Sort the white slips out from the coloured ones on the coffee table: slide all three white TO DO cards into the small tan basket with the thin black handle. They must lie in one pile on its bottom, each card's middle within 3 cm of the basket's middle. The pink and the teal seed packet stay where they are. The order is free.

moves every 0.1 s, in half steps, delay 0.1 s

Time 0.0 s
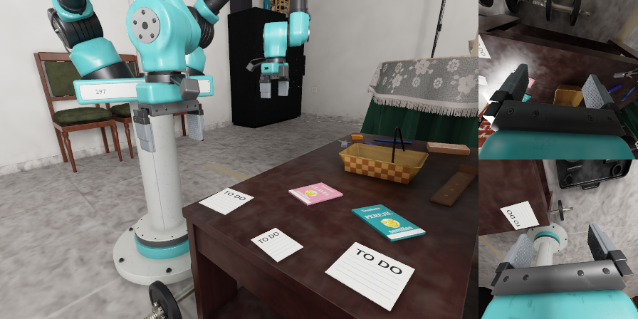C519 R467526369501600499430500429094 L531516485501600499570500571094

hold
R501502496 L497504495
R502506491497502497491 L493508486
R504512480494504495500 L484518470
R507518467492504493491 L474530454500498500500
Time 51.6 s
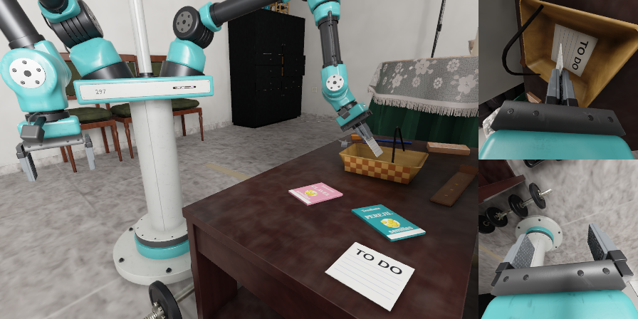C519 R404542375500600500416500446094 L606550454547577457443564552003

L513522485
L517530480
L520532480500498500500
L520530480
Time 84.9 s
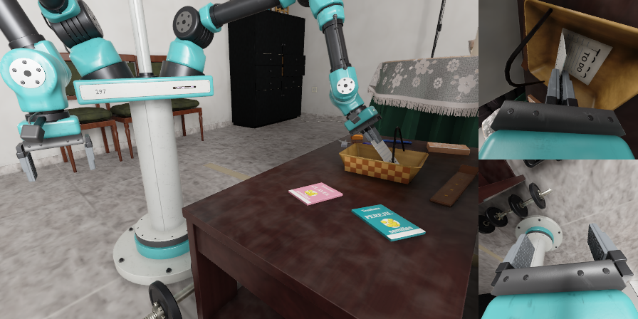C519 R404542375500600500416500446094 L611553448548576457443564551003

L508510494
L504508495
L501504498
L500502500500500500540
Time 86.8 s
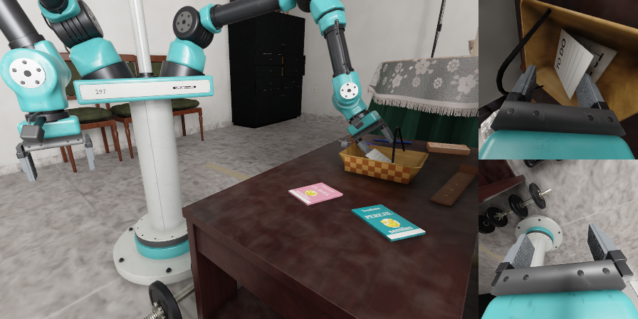C519 R404542375500600500416500446094 L613557447548576457443564551070

L495518506503500503500
L493520508503500503500
L493522508502500504500
L492524506502500504500
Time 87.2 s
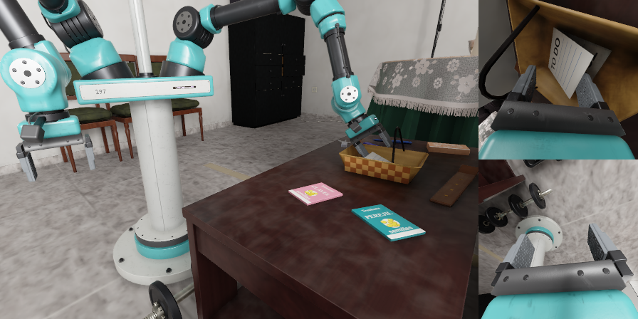C519 R404542375500600500416500446094 L612561448546578459442562552070

L491522508505500504500
L493516505
L497510503502500501500
L499506502
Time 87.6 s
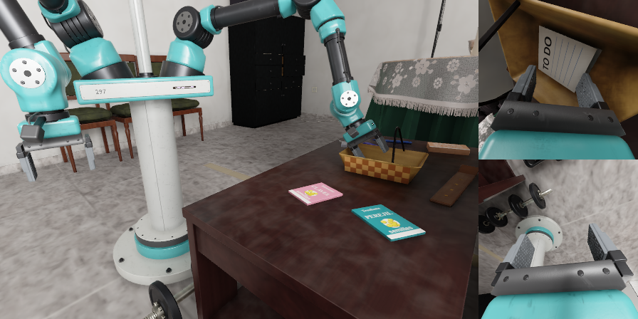C519 R404542375500600500416500446094 L610565450545580461440560554070

L499502502502500501500
hold
hold
L499496502
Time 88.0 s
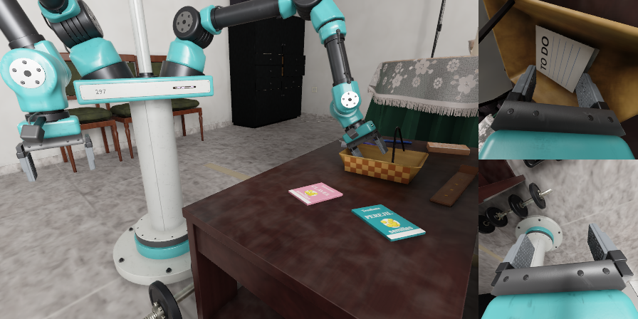C519 R404542375500600500416500446094 L610566450544581461440559554070

L496492505
L491484508
L488474511
L484460513498500499500
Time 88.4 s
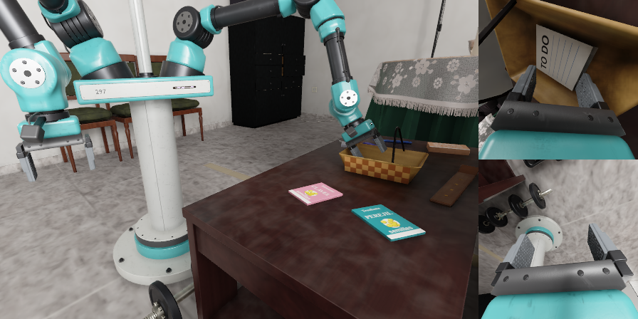C519 R404542375500600500416500446094 L609564451544581461440559554070

L481450516
L479436519498500499500
L476430522497500497504
L466432524495500496500
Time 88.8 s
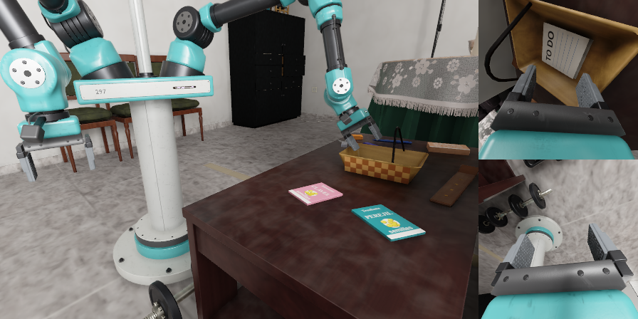C519 R404542375500600500416500446094 L605553454545580460440560553070

L457436526495500496512
L442440527495502493500
L433448529494502492509
L430452529492502493500
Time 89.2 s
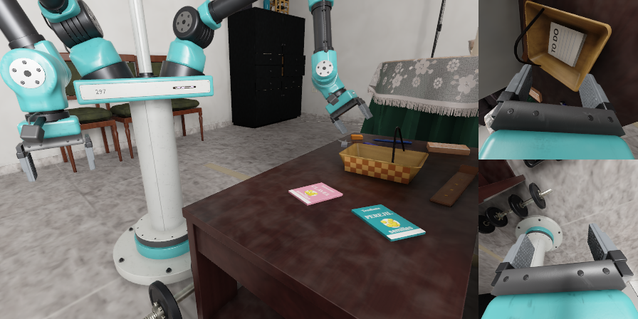C519 R404542375500600500416500446094 L595538460548577457443564552083

L434456528494502495503
L449466519497502495500
L467478514498500496500
L485492508
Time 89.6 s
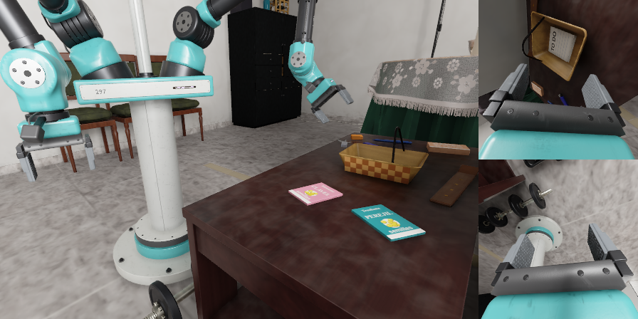C519 R404542375500600500416500446094 L582529466551573453447569549094

L495498503
hold
hold
hold
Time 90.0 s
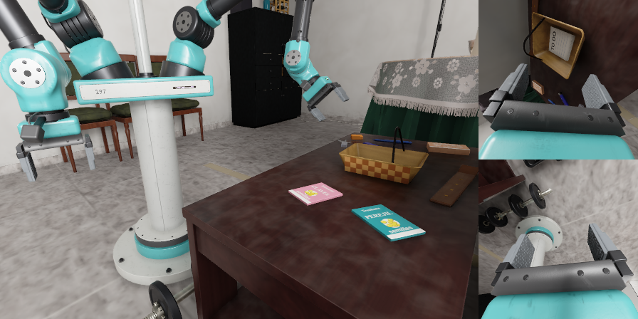C519 R404542375500600500416500446094 L579528467551572453447569549094

hold
hold
hold
hold
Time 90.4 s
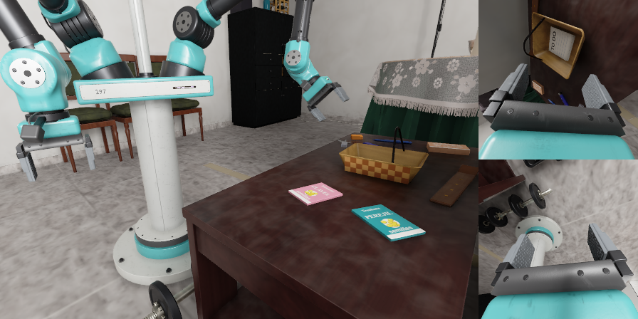C519 R404542375500600500416500446094 L580528467551572453447569549094

hold
hold
hold
hold
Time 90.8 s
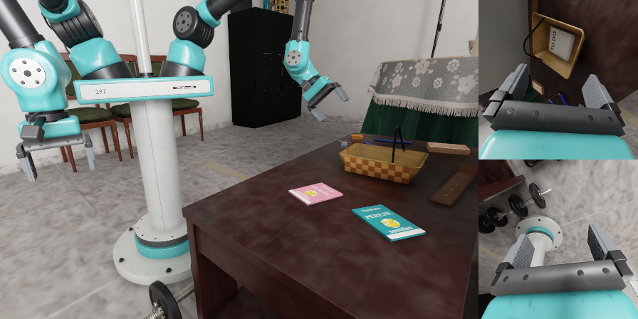C519 R404542375500600500416500446094 L580528467551572453447569549094

done
